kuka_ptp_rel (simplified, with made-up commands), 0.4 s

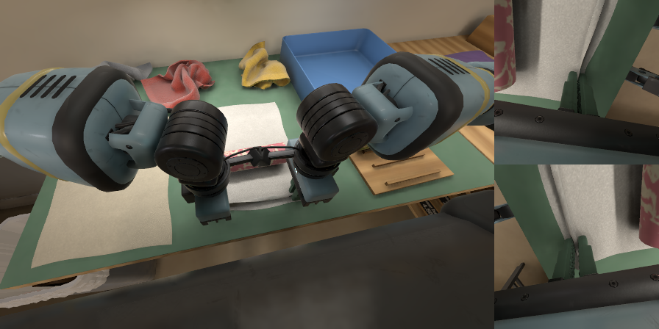R joints 121 44 -89 138 87 -91 5, 349 -152 13, 0 0 -100, 100 -2 0, 8. L joints 128 17 -96 122 91 -83 15, 353 15 13, -1 -1 -100, -100 1 1, 2. Torso joints 299. Base. Head -12 58. Camera 213 -14 386, 52 -11 -85, -21 -98 0

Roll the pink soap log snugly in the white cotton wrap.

R: PTP_REL {A1 0.81, A2 -0.08, A3 0.87, A4 -0.53, A5 1.33, A6 -0.53, A7 -0.47}
R: GRIP(8.2)
L: PTP_REL {A1 0.73, A2 0.16, A3 0.96, A4 -0.03, A5 1.12, A6 -0.65, A7 -0.24}
L: GRIP(1.6)
SET_base({forward 0.3, left 0.2, turn_left 0.01})
